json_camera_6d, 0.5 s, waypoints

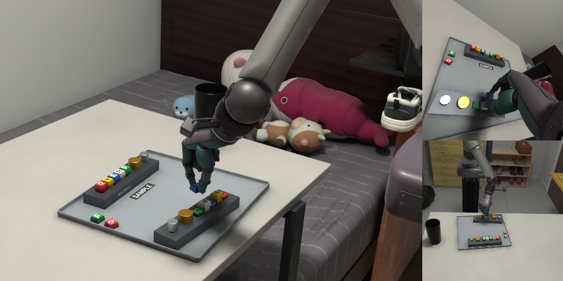R -26 83 1256, -5 91 41, -58 -36 73, 6, tips 15 33 125, 15 63 125, 7 44 71, -10 40 63, -21 39 57. Base. Camera 675, 5 -91 -41
{"arm": {"position": [-0.026, 0.083, 1.256], "rotation": [-0.810, 0.205, -0.549, -0.584, -0.360, 0.727], "gripper": 0.006, "thumb": [0.015, 0.033, 0.125], "index": [0.015, 0.063, 0.125], "middle": [0.007, 0.044, 0.071], "ring": [-0.010, 0.040, 0.063], "little": [-0.021, 0.039, 0.057]}, "base": [0.000, 0.000, 0.000]}

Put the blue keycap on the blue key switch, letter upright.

{"arm": {"position": [-0.001, 0.095, 1.275], "rotation": [-0.609, 0.294, -0.736, -0.791, -0.287, 0.540], "gripper": 0.002, "thumb": [0.015, 0.035, 0.124], "index": [0.015, 0.061, 0.124], "middle": [0.007, 0.043, 0.071], "ring": [-0.010, 0.040, 0.064], "little": [-0.021, 0.039, 0.057]}, "base": [0.000, 0.000, 0.000]}
